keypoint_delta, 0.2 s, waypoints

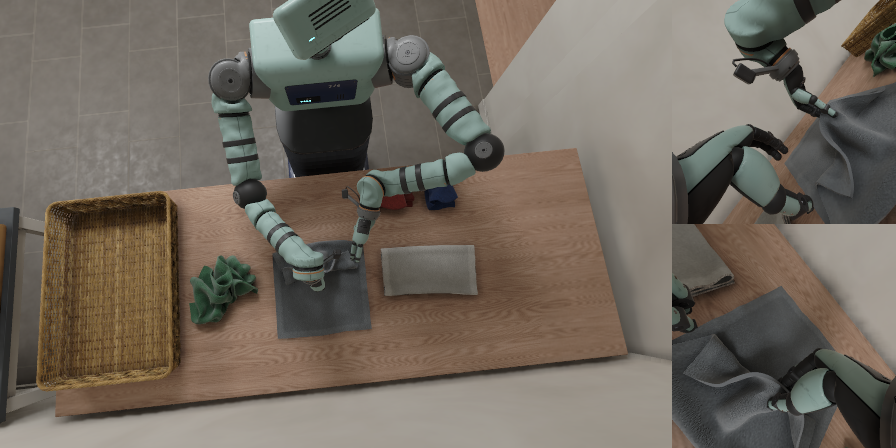R -68 1112 75, -7 88 46, 13 47 -87, 0, tips 13 31 106, 18 43 106, 4 42 106. L 47 1081 142, -8 92 -38, 18 39 90, 58, tips 13 -4 104, 18 -75 106, 4 -75 105. Base. Camera 1186, -1 98 20, 100 1 0

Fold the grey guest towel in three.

Rt502520492i499488495m500493496 L479502499499502494510492487t500502500i500499500m500499500 B500500500
